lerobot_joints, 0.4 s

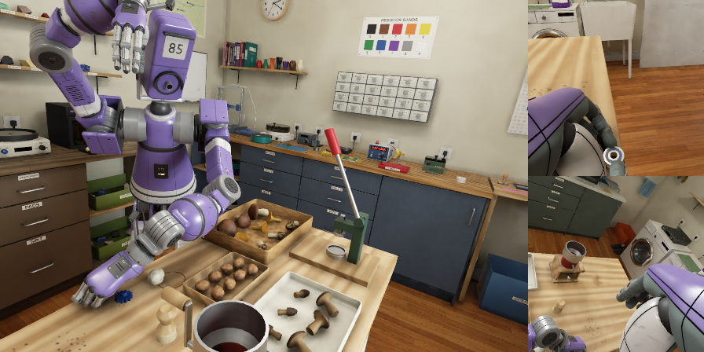R joints 161 17 -77 74 -88 107 -122, 478 -21 502, 0 0 -100, 100 0 0, 96, tips 15 -12 123, 21 106 124, 4 106 125, -13 107 122. L joints 85 6 -53 55 76 -56 2, 599 -107 -4, -32 -42 -85, -80 60 0, 7, tips 18 -30 106, 18 -62 107, 6 -43 73, -10 -40 65. Torso joints 410. Camera 1261 91 494, -93 25 -28, 23 97 10
{"right_j1.pos": 161.4, "right_j2.pos": 16.7, "right_j3.pos": -76.5, "right_j4.pos": 73.8, "right_j5.pos": -88.1, "right_j6.pos": 106.5, "right_j7.pos": -121.9, "right_grip.pos": 100, "right_thumb_x.pos": 14.9, "right_thumb_y.pos": -12.0, "right_thumb_z.pos": 123.1, "right_index_x.pos": 21.1, "right_index_y.pos": 105.6, "right_index_z.pos": 124.2, "right_middle_x.pos": 3.9, "right_middle_y.pos": 106.3, "right_middle_z.pos": 125.3, "right_ring_x.pos": -12.6, "right_ring_y.pos": 106.7, "right_ring_z.pos": 121.6, "left_j1.pos": 84.7, "left_j2.pos": 6.3, "left_j3.pos": -53.3, "left_j4.pos": 55.4, "left_j5.pos": 76.0, "left_j6.pos": -56.3, "left_j7.pos": 1.9, "left_grip.pos": 8, "left_thumb_x.pos": 18.2, "left_thumb_y.pos": -30.2, "left_thumb_z.pos": 105.9, "left_index_x.pos": 18.5, "left_index_y.pos": -61.8, "left_index_z.pos": 107.3, "left_middle_x.pos": 6.0, "left_middle_y.pos": -43.4, "left_middle_z.pos": 73.0, "left_ring_x.pos": -9.8, "left_ring_y.pos": -40.4, "left_ring_z.pos": 64.8, "t1.pos": 410.1}

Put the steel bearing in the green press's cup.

{"right_j1.pos": 161.4, "right_j2.pos": 16.7, "right_j3.pos": -76.5, "right_j4.pos": 73.8, "right_j5.pos": -88.1, "right_j6.pos": 106.5, "right_j7.pos": -121.9, "right_grip.pos": 100, "right_thumb_x.pos": 14.9, "right_thumb_y.pos": -12.0, "right_thumb_z.pos": 123.1, "right_index_x.pos": 21.1, "right_index_y.pos": 105.6, "right_index_z.pos": 124.3, "right_middle_x.pos": 3.9, "right_middle_y.pos": 106.3, "right_middle_z.pos": 125.3, "right_ring_x.pos": -12.6, "right_ring_y.pos": 106.7, "right_ring_z.pos": 121.6, "left_j1.pos": 85.1, "left_j2.pos": 6.9, "left_j3.pos": -53.2, "left_j4.pos": 56.7, "left_j5.pos": 75.9, "left_j6.pos": -57.1, "left_j7.pos": 3.1, "left_grip.pos": 0, "left_thumb_x.pos": 18.2, "left_thumb_y.pos": -37.2, "left_thumb_z.pos": 102.9, "left_index_x.pos": 19.5, "left_index_y.pos": -54.8, "left_index_z.pos": 104.3, "left_middle_x.pos": 6.0, "left_middle_y.pos": -43.4, "left_middle_z.pos": 68.8, "left_ring_x.pos": -9.8, "left_ring_y.pos": -40.4, "left_ring_z.pos": 60.5, "t1.pos": 410.0}
